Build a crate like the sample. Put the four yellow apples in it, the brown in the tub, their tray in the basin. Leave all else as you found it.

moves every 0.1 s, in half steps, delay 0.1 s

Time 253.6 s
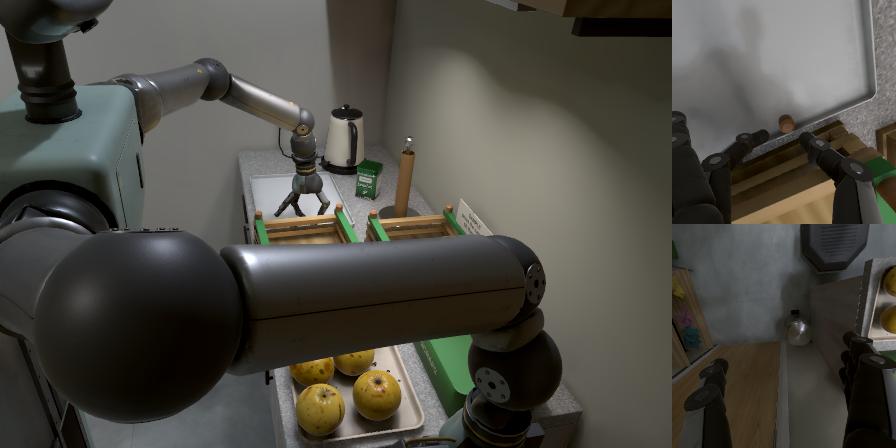C532 R544641326501600500479500598126t500425645i523574647m500574647r477574647e477548297 L492703587512599498597488477034t500526645i523398629m500475646r477398630e428593554

L497496499501492506500
L499496498502496504500
L497498499
hold
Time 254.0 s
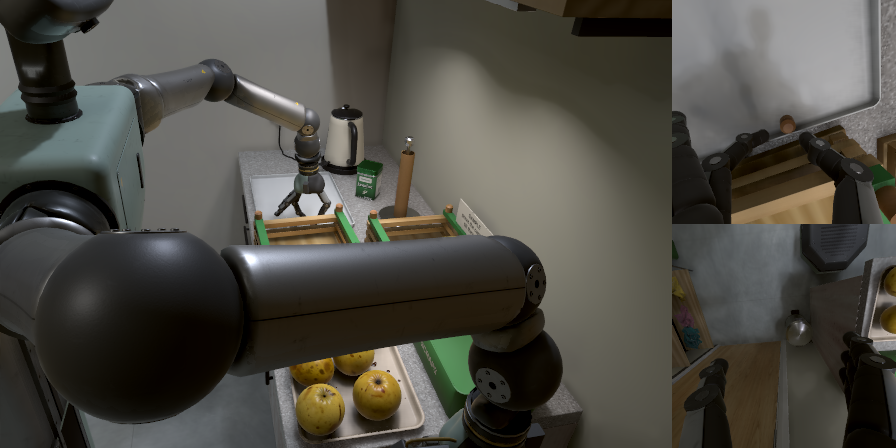C532 R544641326501600500479500598126t500425645i523574647m500574647r477574647e477548297 L492703588508600500598492484034t500526645i523398629m500475646r477398630e431593553

hold
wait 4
L497510499499502498500
L497522499499506498500
L497524499
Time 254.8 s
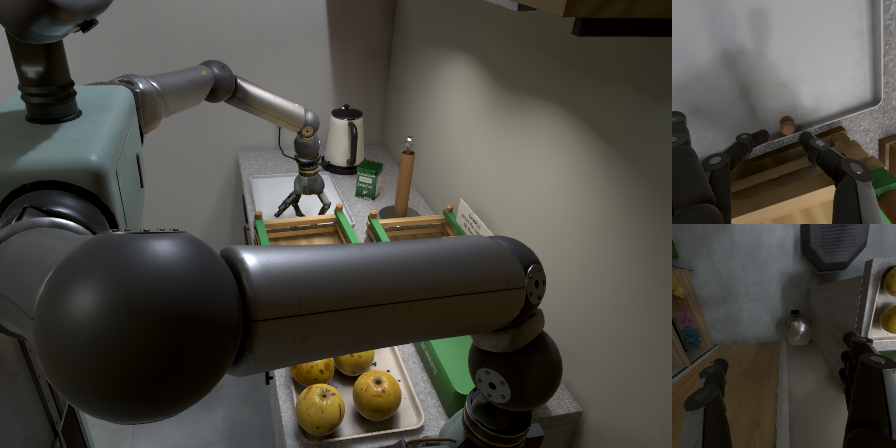C532 R544641326501600500479500598126t500425645i523574647m500574647r477574647e477548297 L492705588508600499598492482034t500526645i523398629m500475646r477398630e431593553

L499514498
L495506498
L493500499
L488498499
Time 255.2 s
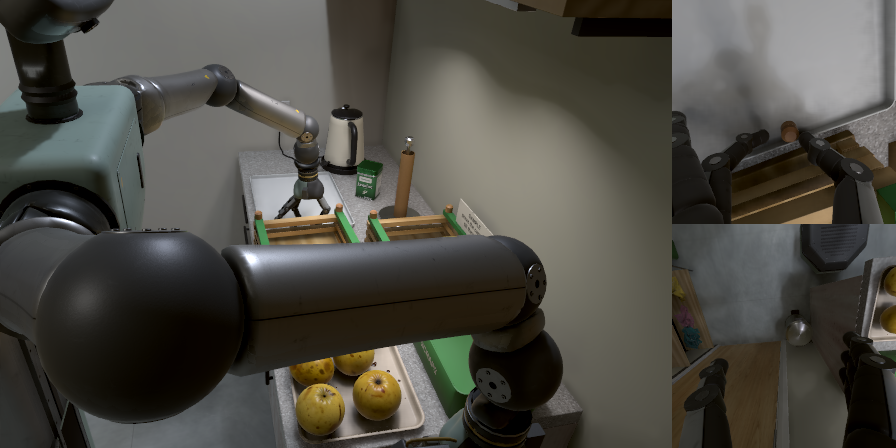C532 R544641326501600500479500598126t500425645i523574647m500574647r477574647e477548297 L492708588508600499598492481034t500526645i523398629m500475646r477398630e432595552

L485498501
L485498501
L485498501
L487498500
